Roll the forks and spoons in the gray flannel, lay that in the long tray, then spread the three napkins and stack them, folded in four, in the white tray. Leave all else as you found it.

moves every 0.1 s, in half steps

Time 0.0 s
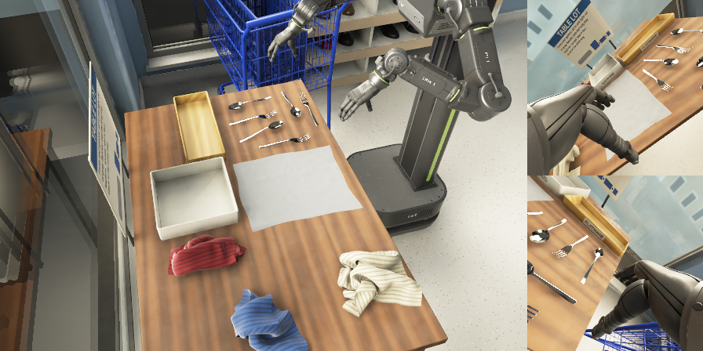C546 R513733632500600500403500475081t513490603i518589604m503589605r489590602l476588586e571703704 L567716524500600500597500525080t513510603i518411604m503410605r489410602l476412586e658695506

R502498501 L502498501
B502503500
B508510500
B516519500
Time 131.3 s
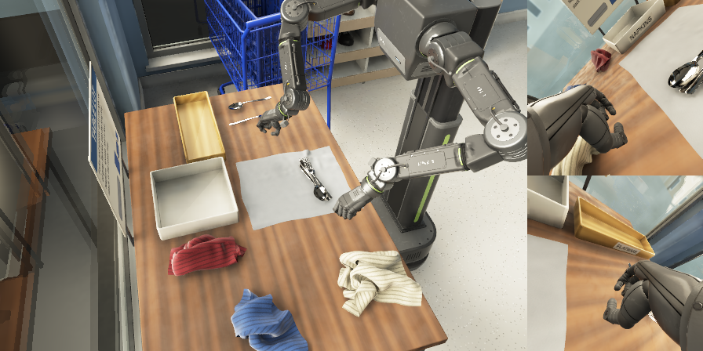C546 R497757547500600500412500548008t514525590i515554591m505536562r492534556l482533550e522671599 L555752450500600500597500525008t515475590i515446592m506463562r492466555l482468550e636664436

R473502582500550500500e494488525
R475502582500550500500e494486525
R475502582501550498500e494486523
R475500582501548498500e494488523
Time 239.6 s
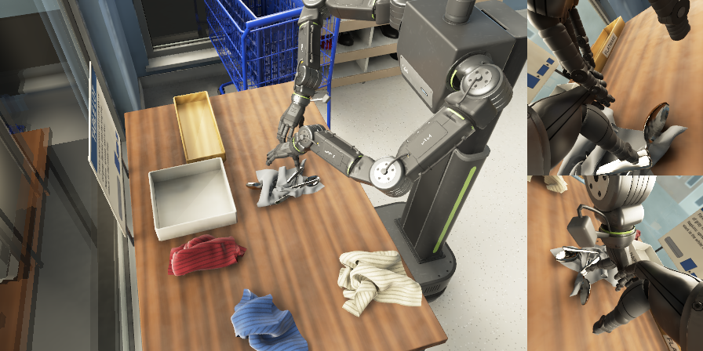C546 R519746529500600500442499419078t513494604i518585605m503585605r490585602l477584588e543669615 L511763513500600500590500457080t513511603i518411604m503411605r489410602l476412586e579706445

hold
L503508499
L503514499
L503514499
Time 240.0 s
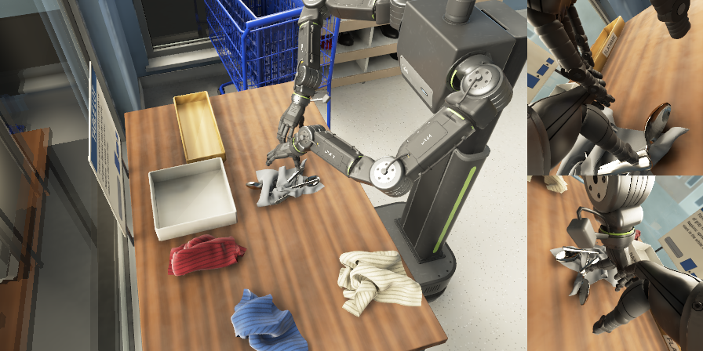C546 R519746529500600500442499419078t513494604i518585605m503585605r490585602l477584588e543669615 L511763513500600500590500457080t512513602i518411604m503411605r489410602l476412586e579707445

hold
Lt501497501
Lt502496502
Lt502495502
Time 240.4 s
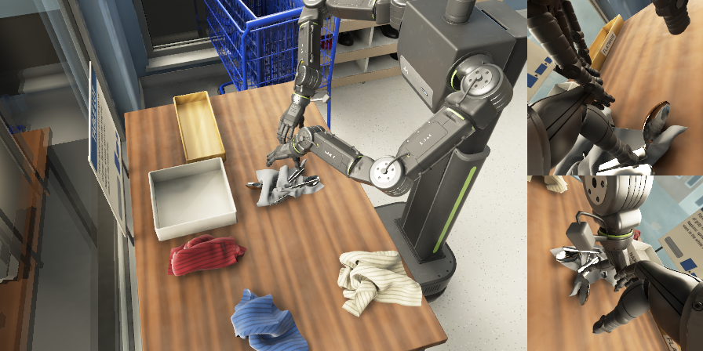C546 R519746529500600500442499419078t513494604i518585605m503585605r490585602l477584588e543669615 L511764513500600500590500457080t512513602i518411604m503411605r489410602l476412586e579707446

hold
L503508499t502494502
L503514499
L503518499t502494502
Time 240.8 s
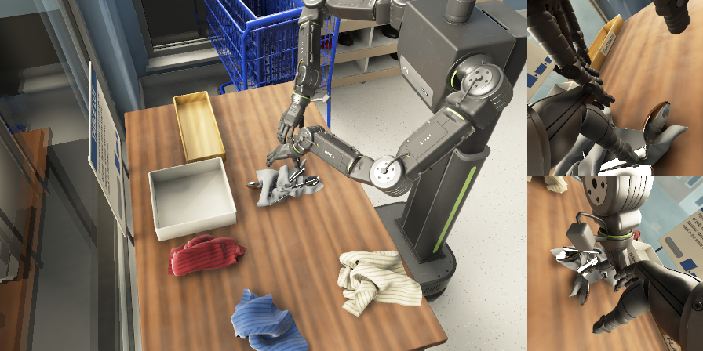C546 R520746529500600500442499419078t513494604i518585605m503585605r490585602l477584588e543669615 L511764513500600500590499457080t512513602i518411604m503411605r489410602l476412586e579707446

L503518497t502493502
Lt503491503
Lt503490503
Lt504488504
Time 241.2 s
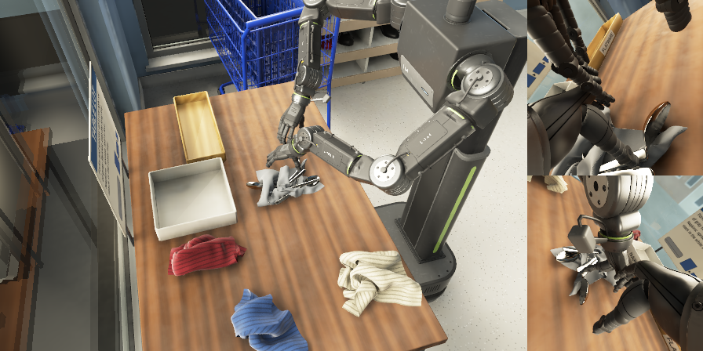C546 R520746529500600499442499419078t513494604i518585605m503585605r490585602l477584588e543669615 L511765513502600499590498457080t512515601i518411604m503411605r489410602l476412586e579707446

hold
Lt504487504
Lt504486504
Lt504485504
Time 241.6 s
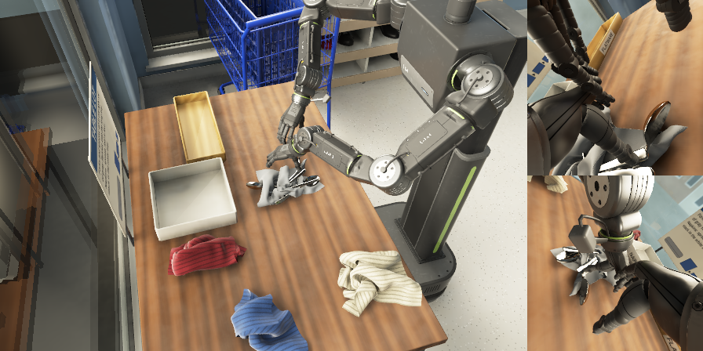C546 R520746529500600500442499419078t513494604i518585605m503585605r490585602l477584588e543669615 L511765513502600499590498457080t512514602i518411604m503411605r489410602l476412586e579707446

hold
L501514498503500505500t504484504
hold
hold
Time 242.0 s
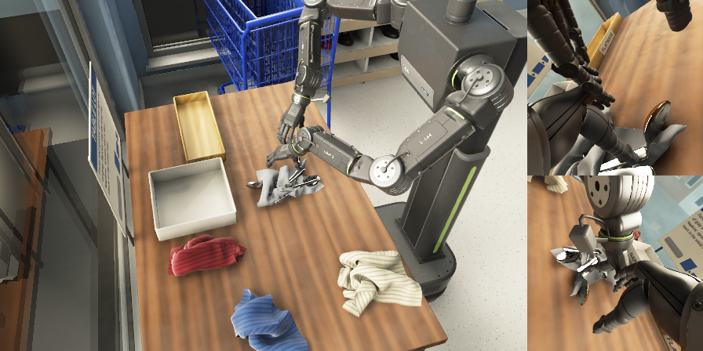C546 R520746529500600500442499419078t513494604i518585605m503585605r490585602l477584588e543669615 L511765513502600499590498457080t513513602i518411604m503411605r489410602l476412586e579707446

Lt503485504
hold
Lt503486504
hold
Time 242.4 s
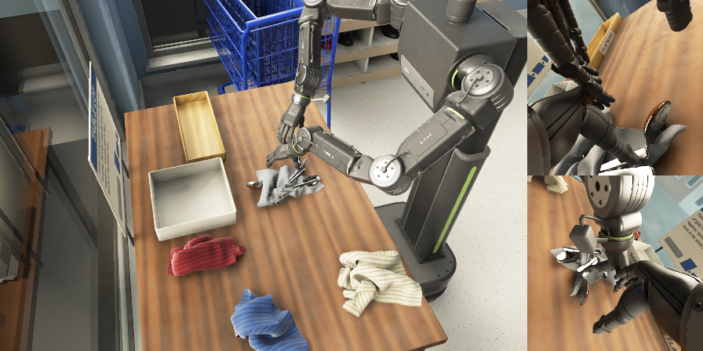C546 R520746529500600500442499419078t513494604i518585605m503585605r490585602l477584588e543669615 L511765513502600499590498457080t513514602i518411604m503411605r489410602l476412586e579707446

hold
hold
hold
hold
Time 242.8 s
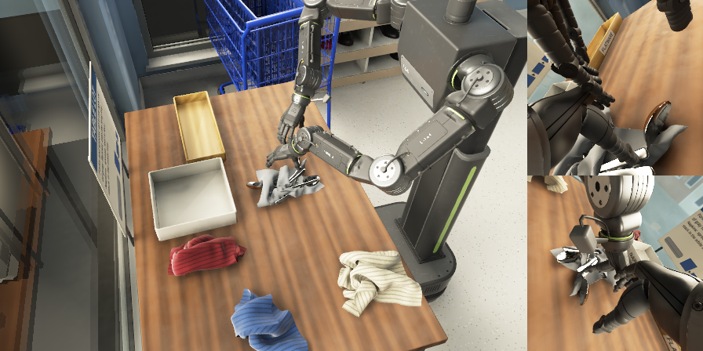C546 R520746529500600500442499419078t513494604i518585605m503585605r490585602l477584588e543669615 L511765513502600499590498457080t512514602i518411604m503411605r489410602l476412586e579707446

hold
hold
hold
hold
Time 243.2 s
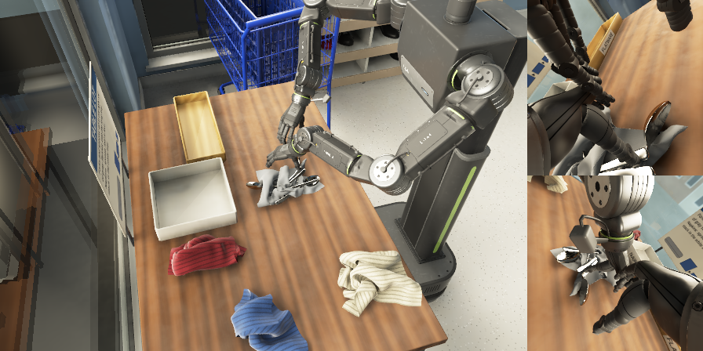C546 R520746529500600500442499419078t513494604i518585605m503585605r490585602l477584588e543669615 L511765513502600499590498457080t512514602i518411604m503411605r489410602l476412586e579707446

hold
hold
hold
hold
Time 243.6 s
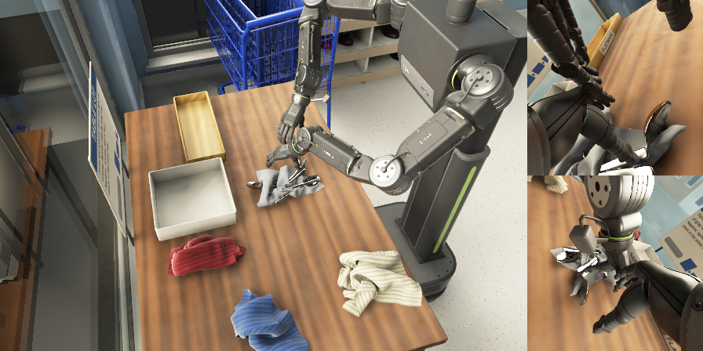C546 R520745529500600500442499419078t513494604i518585605m503585605r490585602l477584588e543669615 L511765513502600499590498457080t512514602i518411604m503411605r489410602l476412586e579707446

hold
hold
hold
hold
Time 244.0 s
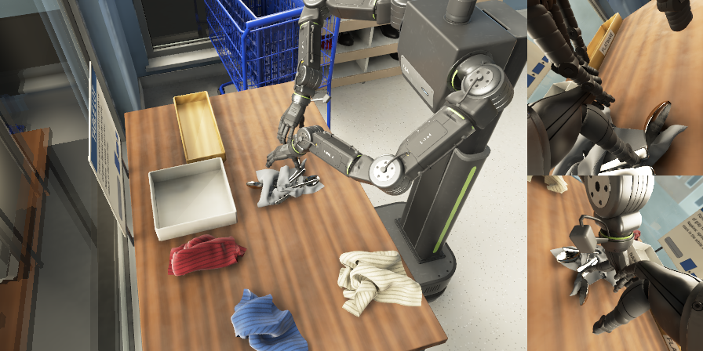C546 R520745529500600500442499419078t513494604i518585605m503585605r490585602l477584588e543669615 L511765513502600499590498457080t512514602i518411604m503411605r489410602l476412586e579707446

Lt502485504
hold
hold
hold
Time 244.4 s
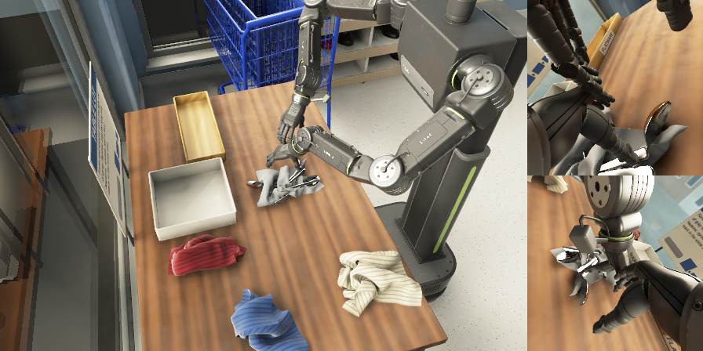C546 R520745529500600500442499419078t513494604i518585605m503585605r490585602l477584588e543669615 L511765513502600499590498457080t512514602i518411604m503411605r489410602l476412586e579707446

hold
hold
hold
Lt503486504
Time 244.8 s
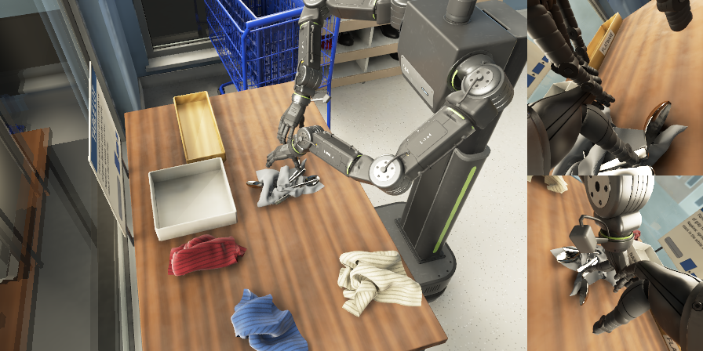C546 R520745529500600500442499419078t513494604i518585605m503585605r490585602l477584588e543669615 L511765513502600499590498457080t512513602i518411604m503411605r489410602l476412586e579707446

hold
hold
hold
hold
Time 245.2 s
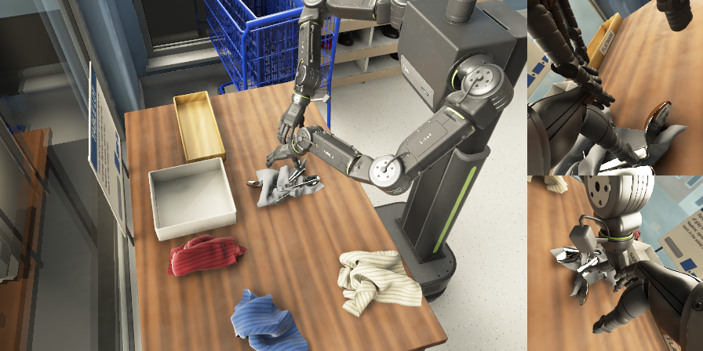C546 R520745529500600500442499419078t513494604i518585605m503585605r490585602l477584588e543669615 L511765513502600499590498457080t512513602i518411604m503411605r489410602l476412586e579707446

Lt503485504
hold
hold
hold
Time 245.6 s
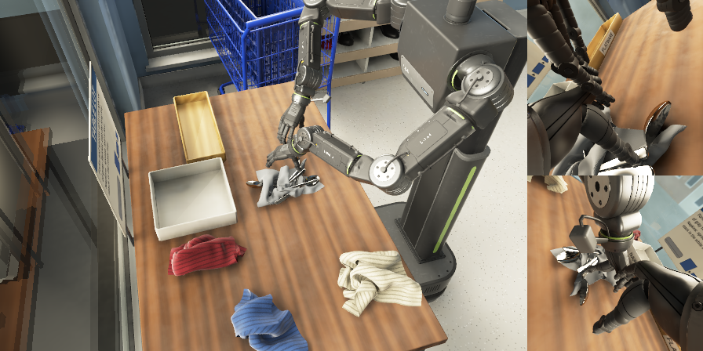C546 R520745529500600500442499419078t513494604i518585605m503585605r490585602l477584588e543669615 L511765513502600499590498457080t512513602i518411604m503411605r489410602l476412586e579707446

hold
hold
hold
hold
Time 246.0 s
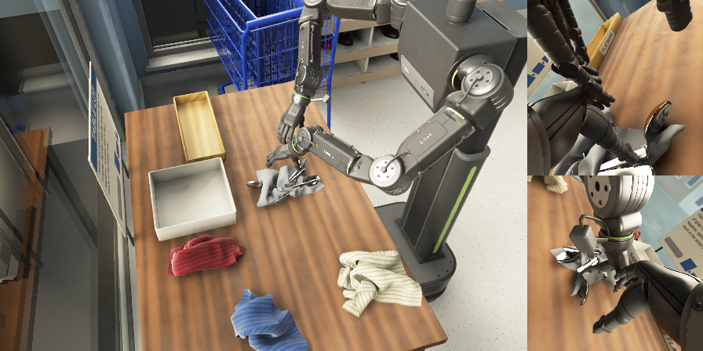C546 R520745529500600500442499419078t513494604i518585605m503585605r490585602l477584588e543669615 L511765513502600499590498457080t512513602i518411604m503411605r489410602l476412586e579707446

hold
hold
hold
hold
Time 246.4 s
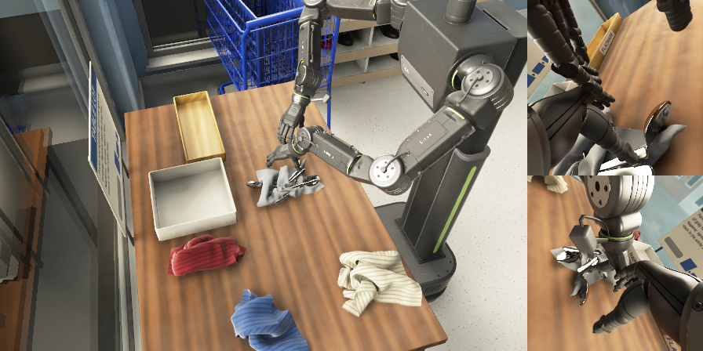C546 R520745529500600500442499419078t513494604i518585605m503585605r490585602l477584588e543669615 L511765513502600499590498457080t512513602i518411604m503411605r489410602l476412586e579707446

hold
hold
hold
hold
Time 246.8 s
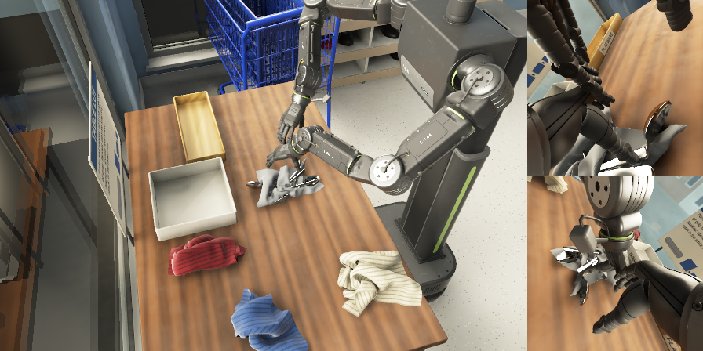C546 R520745529500600500442499419078t513494604i518585605m503585605r490585602l477584588e543669615 L511765513502600499590498457080t512513602i518411604m503411605r489410602l476412586e579707446

hold
hold
hold
hold
